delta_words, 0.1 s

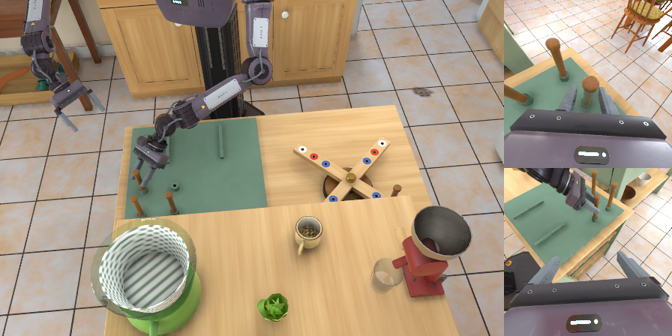R -596 1079 981, 55 71 -45, -58 -6 -81, 110. L -417 1182 793, -48 63 -60, -78 0 63, 40. Camera 1268, -3 82 58, 100 3 0

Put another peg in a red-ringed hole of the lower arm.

R right 0 L up 1 near 1 close 40
